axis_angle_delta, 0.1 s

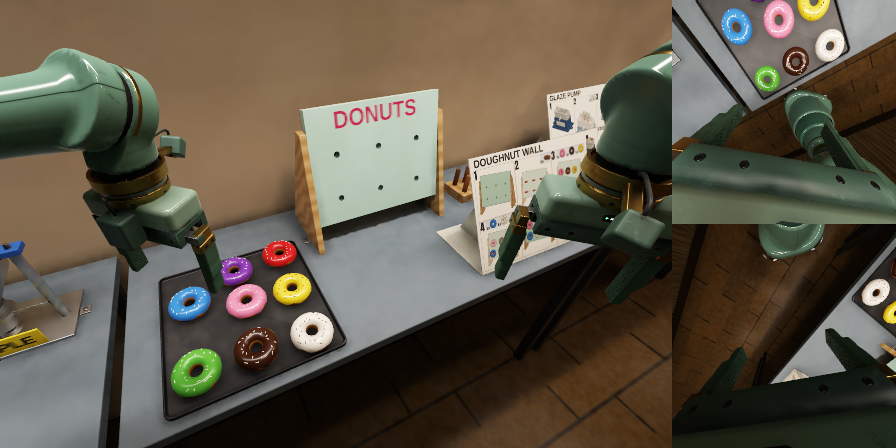R 451 -145 340, 0 0 -100, 0 100 0, 110. L 338 310 320, 0 0 -100, 0 -100 0, 110. Base. Head 18 39. Camera 134 27 623, 74 24 -63, 31 -95 0

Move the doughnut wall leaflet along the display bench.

right position: 0.1 0.0 0.0; rotation: 0.80 0.60 0.08 0.1
left position: 0.1 0.0 0.0; rotation: 0.71 0.70 -0.02 0.1
base: 2.0 -4.5 4.3
